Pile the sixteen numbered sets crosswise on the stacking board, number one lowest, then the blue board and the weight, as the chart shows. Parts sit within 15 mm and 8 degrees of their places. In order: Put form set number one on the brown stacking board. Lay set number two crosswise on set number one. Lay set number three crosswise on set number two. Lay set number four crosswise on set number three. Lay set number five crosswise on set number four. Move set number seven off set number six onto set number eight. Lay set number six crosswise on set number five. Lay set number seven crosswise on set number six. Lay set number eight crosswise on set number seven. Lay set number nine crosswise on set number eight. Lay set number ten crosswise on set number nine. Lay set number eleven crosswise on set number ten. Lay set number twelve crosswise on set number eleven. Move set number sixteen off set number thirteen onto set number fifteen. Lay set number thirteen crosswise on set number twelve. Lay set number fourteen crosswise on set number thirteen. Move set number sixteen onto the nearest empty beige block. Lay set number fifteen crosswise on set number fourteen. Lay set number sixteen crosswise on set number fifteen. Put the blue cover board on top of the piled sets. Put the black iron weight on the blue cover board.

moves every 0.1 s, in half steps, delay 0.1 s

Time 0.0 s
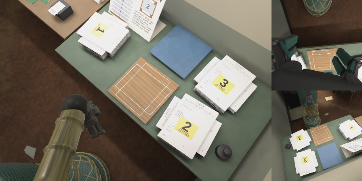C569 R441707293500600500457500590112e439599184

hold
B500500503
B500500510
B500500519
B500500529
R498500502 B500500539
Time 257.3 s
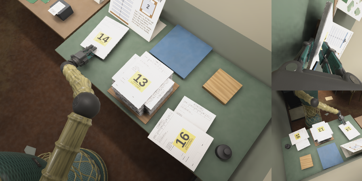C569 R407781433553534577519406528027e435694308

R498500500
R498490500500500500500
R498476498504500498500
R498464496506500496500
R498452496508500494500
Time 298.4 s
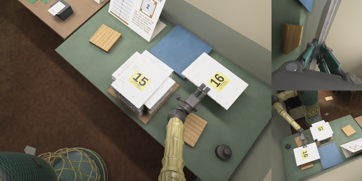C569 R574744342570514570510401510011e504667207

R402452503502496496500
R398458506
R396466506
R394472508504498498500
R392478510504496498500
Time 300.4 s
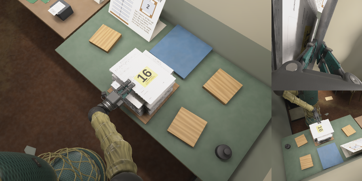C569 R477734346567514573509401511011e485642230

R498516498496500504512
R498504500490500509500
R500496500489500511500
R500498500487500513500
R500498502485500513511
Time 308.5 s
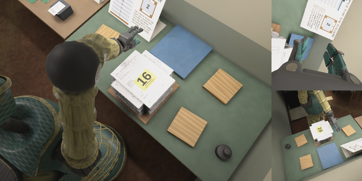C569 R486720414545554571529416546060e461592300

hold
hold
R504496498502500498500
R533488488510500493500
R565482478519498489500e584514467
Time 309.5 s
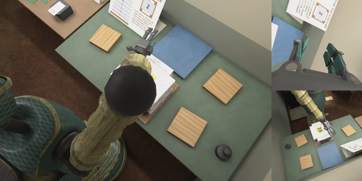C569 R509717408540531586513405528060e491601289

R575516488522470491500e596558465
R577520488520468493500e583554473
R579526488518466495500e582560469
R578530490514466497500e597578447
R581534488508464500500e601590434
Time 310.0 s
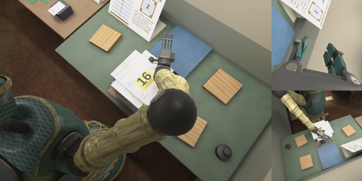C569 R530723405514512598501401512060e515615280

R585534487504464500500e566566468
R582536490500464500500e540546500
R574536496494464498500e531542516
R572536496490464497500e524536531
R572538492486466495500
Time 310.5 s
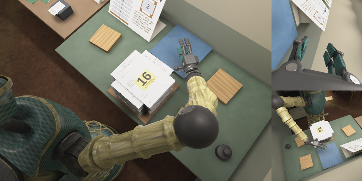C569 R552732402481511597498401511060e532633274

R572542492484466495500
R568542496484468493500
R566540498483470491500
R566540496481470491500
R568546496481470489500
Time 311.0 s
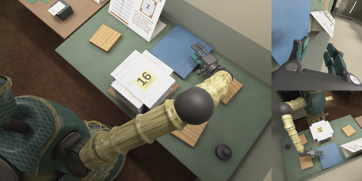C569 R570743400455526586488403523060e535642291

R568550500483472487500e516574565
R568552502485474487500e517584559
R560546501487478489500e517584551
R548542503491484490500
R536534506496492494500
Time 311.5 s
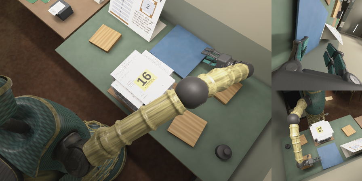C569 R590757399438545564469411533060e539663309

R526526505
R514514503
hold
hold
hold
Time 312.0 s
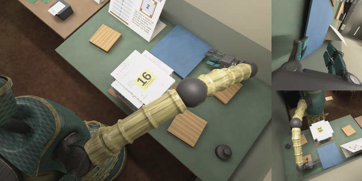C569 R595762400437547562467412533060e541674313

R498498500500500498500
R500500500
R500512506502500502486
R503536514508500508500
R505558522511498511475
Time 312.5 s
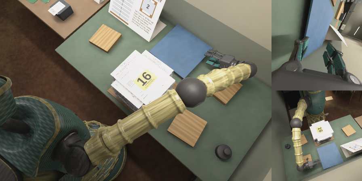C569 R595763400437546563467411533057e541675313

R507566524513498513500
R499556524511500511496e514588507
R485536523506500506500e506548502
R471520528e497514510
R462518536502502500500
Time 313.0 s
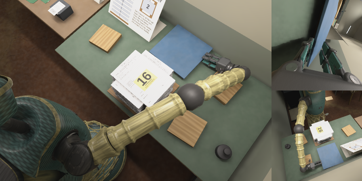C569 R595778407432535565475406524030e545696316

R460518538
R464516534
R473510523
R487504511
R496500502
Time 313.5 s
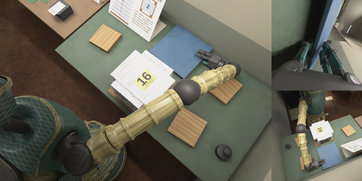C569 R586782416433534566475406524030e542696321

hold
R498498500500500500470
R498498500
hold
hold
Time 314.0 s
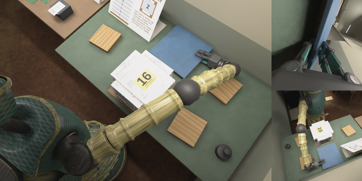C569 R586782416432532566477405523022e542696322

R500500498498500496500
R500488498500500498500
R502474498502500500500
R504460496504498504500
R506446496508498506500
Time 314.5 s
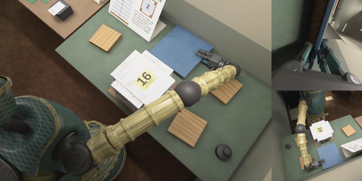C569 R586779416431527568481404519016e542696320

R506434494508500508500
R506432494508500506500e509470477
R504438494508498506500
R504454494506498506500
R502478498
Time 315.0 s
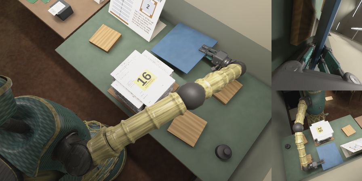C569 R587762414429516569488401511009e544690315

R498490500
hold
R498494500502500506500
R498496500502500508500
hold
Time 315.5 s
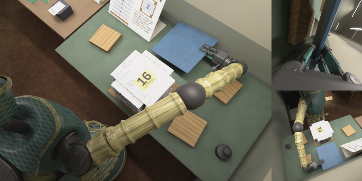C569 R588761414429516569488401510009e544689315

hold
hold
R496494500502500506500
R496494500
R496494500
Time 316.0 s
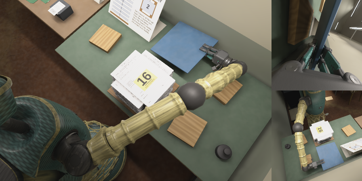C569 R588761414429514569490401510009e544690315

hold
hold
hold
R502458492
R503418484
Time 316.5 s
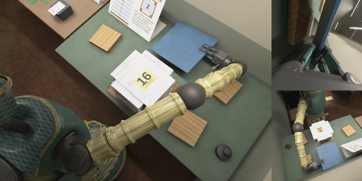C569 R587761414429514569490401510009e544690315

R499394476e496426466
R492396470e494422458
R486402463e491416452
R476408455e489412447
R461414446e487408439
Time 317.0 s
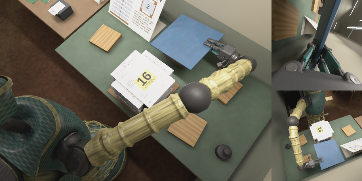C569 R586735406429514569490401510009e542669306

R449424439502496504500e480410433
R438440435e480418431
R434454431e478422427
R428466430502496506500e478432425
R424474428e476440429
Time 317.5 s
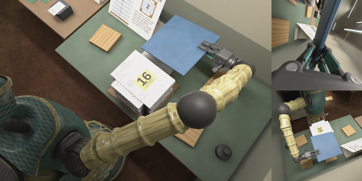C569 R571718389429514569489401510009e536643288

R422484428e476446431
R420490430e474450433
R420494428502496506500e476458435
R420498428e477462437
R420502428e477466439
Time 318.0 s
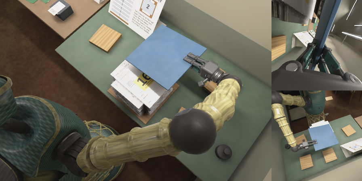C569 R550715370428514568489401509009e528627270

R420504430e477470441
R424504430500496506500e477474443
R430504434e479478447
R441504443e484484455
R454504456e488488465
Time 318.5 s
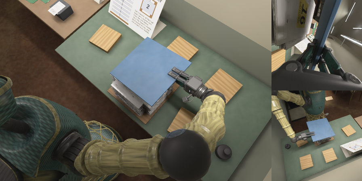C569 R531717352428514567490401510009e520618255

R473504475e497496480
R490500493502498504500e503502490
Re506504496
hold
hold
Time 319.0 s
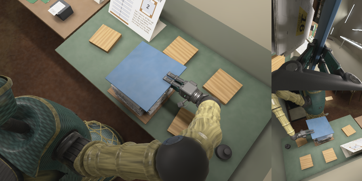C569 R526717347427514567489401509009e518616251

hold
R498500500
R500502500
hold
hold
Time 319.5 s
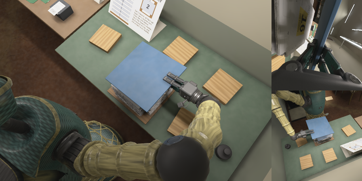C569 R526718347427514567489401509009e519616251

hold
R488524509e518516507
R481550517e533530518
R487550515502498506500e537534516
R496536504e531528508
R498526498e522520503
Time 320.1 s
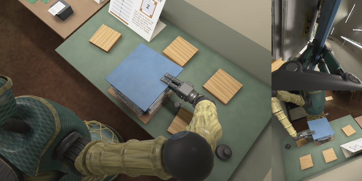C569 R524726350427514566489401509009e523621254

R498520498498500498514e512514501
R498512500494500494500
R498504500489500491500
R498500500487500487500
R496500502487500485514
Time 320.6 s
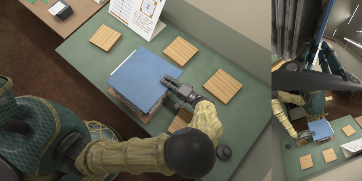C569 R524732350427519566486402512024e523621257

R496500502487500485500
R496500502487500485500e463468524
R496500502487500485500
R496502502485500485508
R494506504481500479500
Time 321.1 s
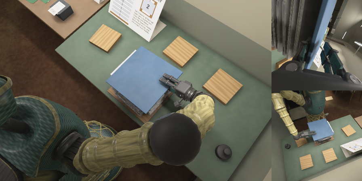C569 R523732350431538562472407525038e514612265

R496506504481500477500e442462543
R500502498487500485500
R507500490
R513500487
R515500487
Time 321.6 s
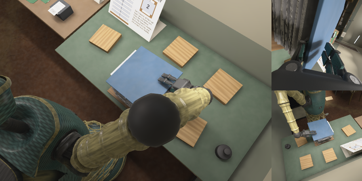C569 R523734350438554556460416536046e504605273

R513498489
R511496489
R513498487
R515498485e495498512
R525494479e489496525
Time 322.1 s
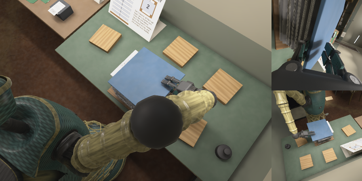C569 R527734346437554556460416536046e505606272

R532488470500500498514e491498519
R534474466e479492527
R532466468e475488527
R517474485
R504490498
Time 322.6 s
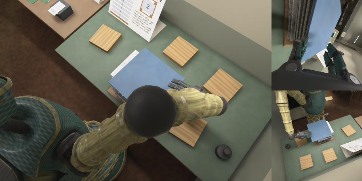C569 R536729338438554556459416536060e501604278

hold
hold
hold
hold
R478480503498500498490e463482518
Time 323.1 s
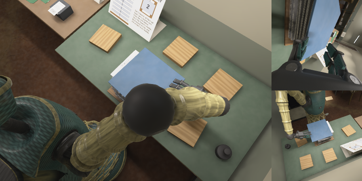C569 R537728338438555556459416536060e500604278

R456464508494500494460e419464553
R431468520491502490460e399460560
R412484531489502489460e402464545
R410502535489502489478e412472539
R420516534491502490500e420480540
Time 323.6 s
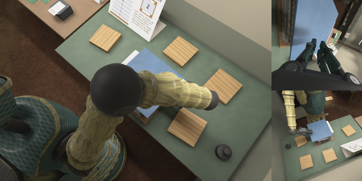C569 R523723342442561554455421542004e481596289

R428528536492502492500e436490540
R432532536492502492500e448496537
R442532529494502492500
R455530522
R469526518
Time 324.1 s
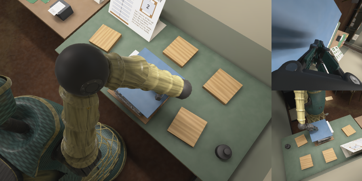C569 R503730351449570550450429549000e464593300

R479524513500500500500
R486528509
R494528504e521510511
R494520506e512506507
R491506511500498498500e498502508
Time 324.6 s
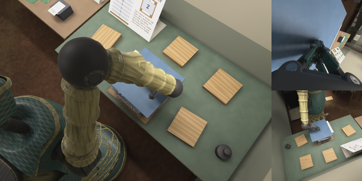C569 R498737355449570549449429549000e465596304

R483506517e493502510
R479506523500498500500e493502510
R483506519500498500500e492504508
R485506517500498500500e492502508
R483506519500498498500
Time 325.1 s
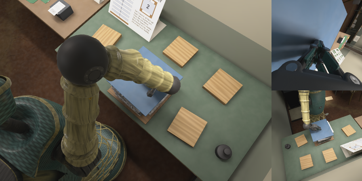C569 R495737358448571548448429548000e464596306

R481506519500496498500
R487506515
R494504506
R496488504
R500470500502500500500
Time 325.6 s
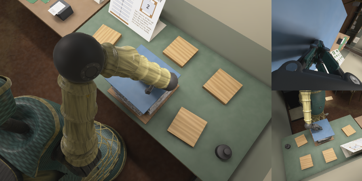C569 R492737361447571546447430547000e461596308

R523456485504500502500
R548454469504500504518e524488459
R572458458506500506500e543494452
R584462453506500508540e558500453
R585470451507500510500e570506454
